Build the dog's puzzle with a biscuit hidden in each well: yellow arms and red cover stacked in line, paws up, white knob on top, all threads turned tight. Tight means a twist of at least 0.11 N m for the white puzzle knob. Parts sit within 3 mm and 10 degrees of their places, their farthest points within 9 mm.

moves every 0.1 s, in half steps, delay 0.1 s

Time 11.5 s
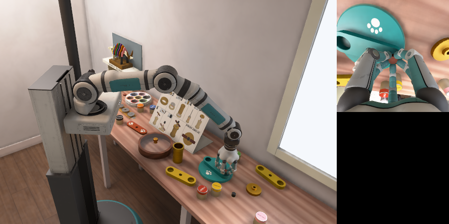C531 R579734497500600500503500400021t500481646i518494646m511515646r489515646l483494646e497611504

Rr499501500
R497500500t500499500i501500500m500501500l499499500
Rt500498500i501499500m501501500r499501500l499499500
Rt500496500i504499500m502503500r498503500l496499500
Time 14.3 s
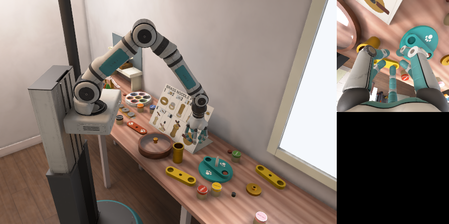C531 R535706528501600500541499409037t500474646i525492647m515521647r484521646l475492647e471564519

R406498560501480501500
R406500560501480501500
R408500562500480500500
R408498562500480500500
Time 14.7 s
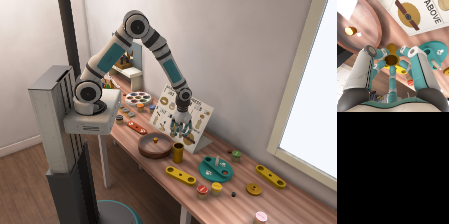C531 R518706540500600500553500415037t500473647i525492647m515521646r484521646l475492647e464559524

R406498560501480501500
R408498559501480501500
R408498559501480501500
R406498560501482501500
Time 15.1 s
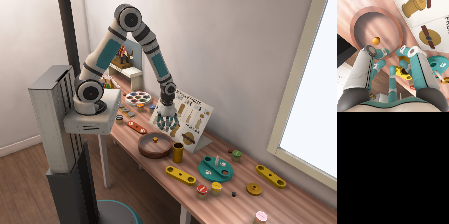C531 R499706553500600499565499424037t500473647i525492647m515521646r484521646l475492647e455555531

R406498560501480501500
R408498562501480501500
R408498562501480501500
R406498560501480501500
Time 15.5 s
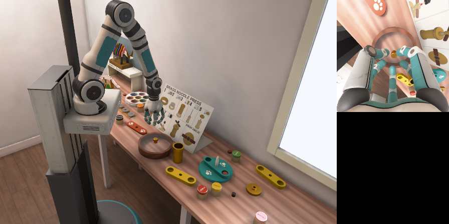C531 R479706566500600499575500434037t500473647i525492647m515521646r484521646l475492647e446552538

R406498560501480501500
R406498560501480501500
R408500562501480501500
R408500562501480501500
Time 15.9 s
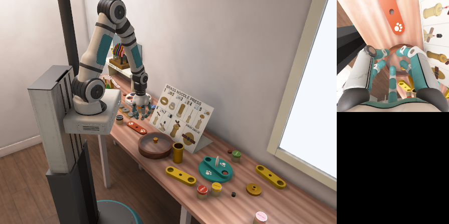C531 R459706580500600499584499446037t500473647i525492647m515521646r484521646l475492647e436551545

R408498562501480501500
R408498562501480501500
R408498562501480501500
R409500563501480501500
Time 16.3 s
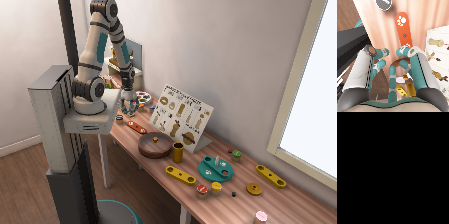C531 R440706593500600500591499459037t500473647i525492647m515521646r484521646l475492647e426551551

R409502563501480501500
R409506563501480501500
R410512562501480501500
R413528559501480501500
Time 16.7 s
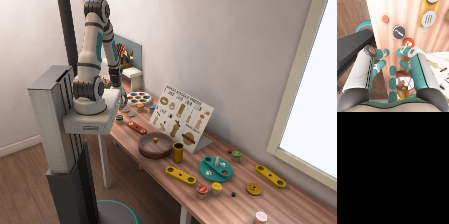C531 R420707606501600500596499473037t500473647i525492647m515521646r484521646l475492647e416554558

R421542555501480501500
R440556541501480501500
R462564526501482501500
R484556512501484501500
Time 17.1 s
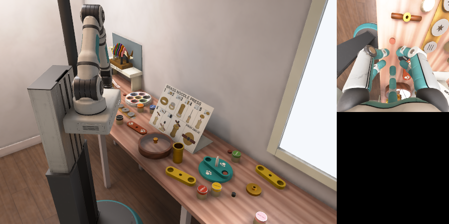C531 R405717617501600500599499488037t500473647i525492647m515521646r484521646l475492647e408562569

R496542504501486501500
R501522499
hold
R501500499
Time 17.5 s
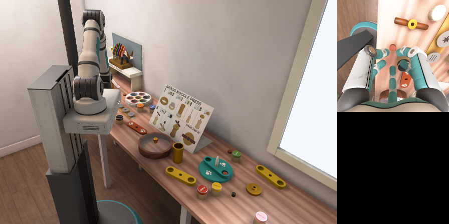C531 R404725618500600500600500496037t500473647i525492647m515521646r484521646l475492647e406569576

hold
hold
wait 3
R503498497
hold
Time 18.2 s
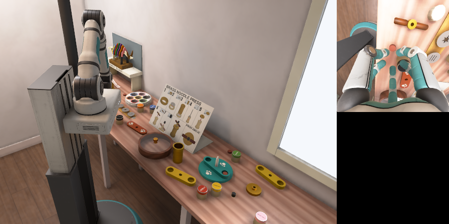C531 R404725618500600500600500495037t500473647i525492647m515521646r484521646l475492647e406569577

R503498497
hold
hold
R500522497
R500546497
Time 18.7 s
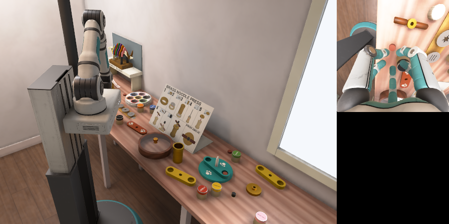C531 R404727618500600500600500495037t500473647i525492647m515521646r484521646l475492647e406570578

R502560496
R503560497
R502552496
R500538497
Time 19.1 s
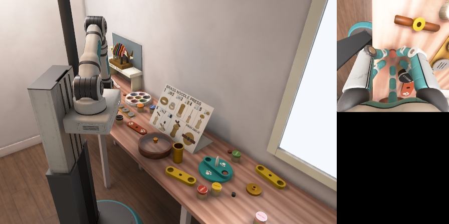C531 R404739618500600500600500495037t500473647i525492647m515521646r484521646l475492647e406580585

R500524497
R501516499
hold
hold
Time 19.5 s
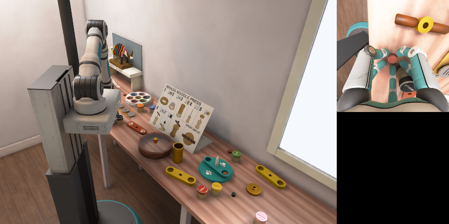C531 R404743618500600500600500495037t500473647i525492647m515521646r484521646l475492647e406583587

R500498497
hold
Rt500503499i497501499m499499500r501500500l503501499
Rt500506499i494502499m497496500r503497500l506502499
Rt500505500m495494501r505494501
Rt500504500i495502500m497496500r505493500l505502500
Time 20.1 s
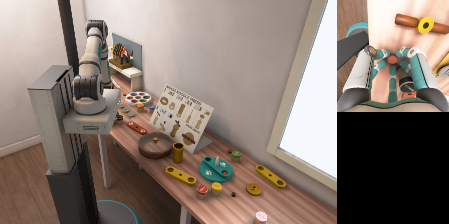C531 R404743618500600500600500495034t500476646i523493647m515520646r485521646l477492647e406583587

Rt500504500i496501500m497496500r503496500l504501500
Rt500501500i499500500m499498499l501500500
Rt500501500i498501499m498497499r501498499l502501499
R501490499t500502500i498501499m498497499r502497499l502501499
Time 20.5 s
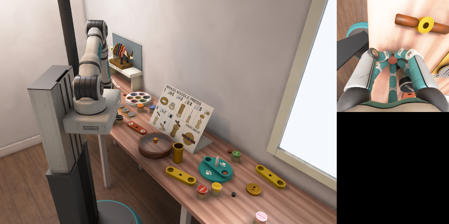C531 R404743618500600500600500495022t500480647i518494647m511516647r489515647l482494647e406583587

R501478499t500502499
R501458499r501498499
R503440497
R510418491500498500500
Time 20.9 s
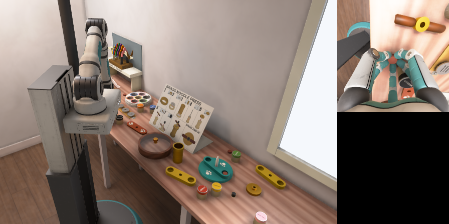C531 R404737618500600500600500495020t500481646i518494646m510514647r490514646l482494646e406576583

R521404487500496500500i498500499
R535402476500496500500
R553412466497494500500
R569428457497494500500
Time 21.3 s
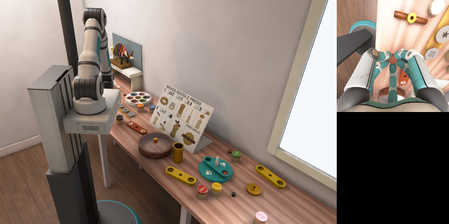C531 R410718614500600501600500498020t500481646i518494646m510514647r489514646l482494646e411561568

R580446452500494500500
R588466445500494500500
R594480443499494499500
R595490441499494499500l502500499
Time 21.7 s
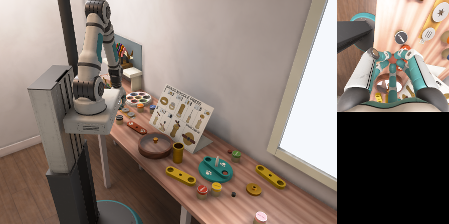C531 R425708605499600501600501502020t500481646i518494646m510514647r489514646l482494646e418554559

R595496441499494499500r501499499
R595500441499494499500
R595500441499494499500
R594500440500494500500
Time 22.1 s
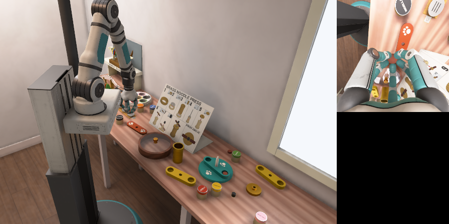C531 R447707591499600500600501507018t500481646i517494646m510513646r490514646l483494646e430552551

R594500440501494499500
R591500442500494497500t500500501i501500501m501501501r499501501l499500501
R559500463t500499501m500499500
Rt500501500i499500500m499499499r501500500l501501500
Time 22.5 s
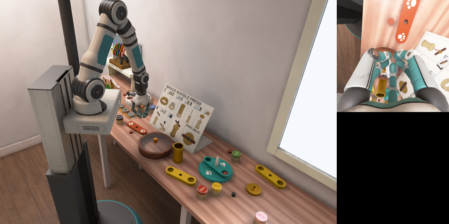C531 R464707581499600501599501511018t500482646i516494646m509513646r490513645l484494646e438552546

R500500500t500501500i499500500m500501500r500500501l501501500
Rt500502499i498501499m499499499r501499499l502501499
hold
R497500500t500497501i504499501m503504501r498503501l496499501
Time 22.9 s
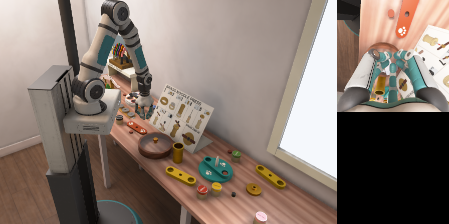C531 R467707579500600500599500512017t500483646i516495646m509513646r490514646l484495646e439552546

R491504508501504499500t500493501i507498501m505507501r495506501l493497501
R482512519504510499500t500491501i509497501m507509501r494508501l491497501
R471520531506514497500
R464528543506516497500
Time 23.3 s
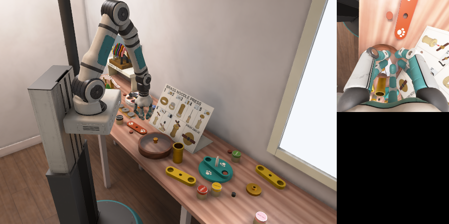C531 R465709582501600502600499507032t500476647i522493647m514519646r486519646l477493647e439554549

R455536554506516497500
R452538560506516497500
R453534556507516499500
R461530546508514500500
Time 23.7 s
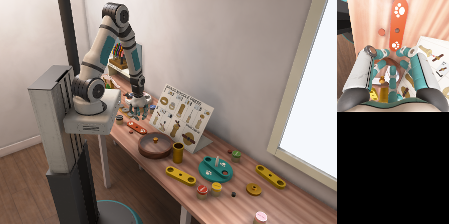C531 R457716593503600505600497496037t500474647i525492647m516522647r484521647l475492647e437558558

R471522534507512499500
R481514520506510500500
R490504509
hold
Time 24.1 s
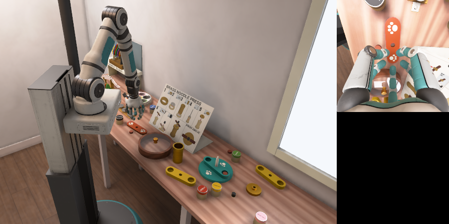C531 R450721601504600509599497486037t500474647i525492647m516522647r484522647l475492647e434563565

R500498500501500499500
hold
hold
hold
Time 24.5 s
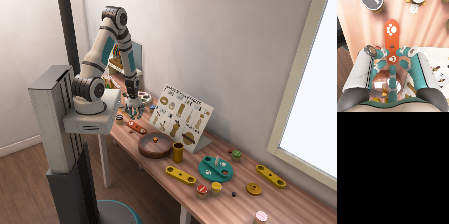C531 R450721602504599509599497486037t500474647i525492647m516522647r484522647l475492647e434563565

B500498500
B502489500
R499498496 B504475500
B507460500
